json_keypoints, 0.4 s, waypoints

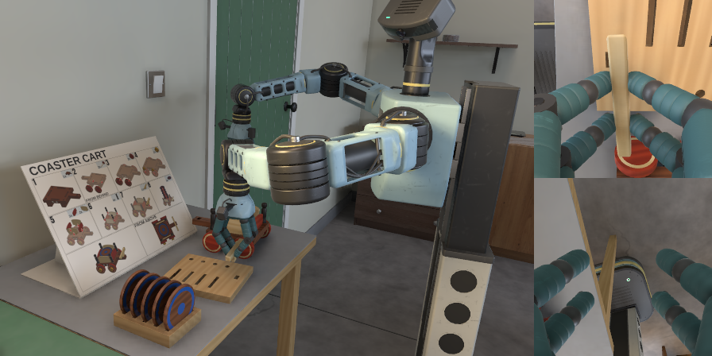R 560 -223 159, 1 -1 -100, -30 -95 0, 47, tips 19 -32 131, 19 32 131, -19 31 131, -19 -31 131. L 407 230 83, 0 0 -100, 100 -2 0, 5, tips 19 8 130, 19 -13 131, -19 -11 131, -19 11 130. Base. Camera 91 1117 533, 26 -92 -28, -96 -28 5
{"right": {"points": [559.3, -221.8, 278.7, 570.5, -190.7, 158.6, 550.5, -254.6, 158.9], "thumb": [18.5, -31.6, 131.3], "index": [18.6, 31.6, 131.4], "middle": [-18.6, 31.0, 130.8], "ring": [-18.6, -31.5, 131.2]}, "left": {"points": [406.9, 229.5, 202.5, 419.0, 229.6, 82.5, 394.2, 230.1, 82.6], "thumb": [18.9, 8.3, 130.1], "index": [18.6, -12.7, 130.8], "middle": [-18.6, -10.6, 130.9], "ring": [-18.6, 10.7, 130.1]}, "base": [0.0, 0.0, 0.000]}

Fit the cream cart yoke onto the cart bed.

{"right": {"points": [559.9, -222.4, 278.2, 571.0, -191.2, 158.1, 551.0, -255.0, 158.3], "index": [18.6, 31.5, 131.5], "middle": [-18.6, 30.8, 130.9], "ring": [-18.6, -31.4, 131.2]}, "left": {"points": [512.0, 117.9, 277.7, 521.7, 118.1, 157.7, 501.7, 118.5, 157.7], "thumb": [18.7, -18.1, 112.6], "index": [18.6, 28.3, 100.4], "middle": [-18.6, 29.5, 100.4], "ring": [-18.6, -27.6, 101.1]}, "base": [0.0, -0.1, 0.000]}
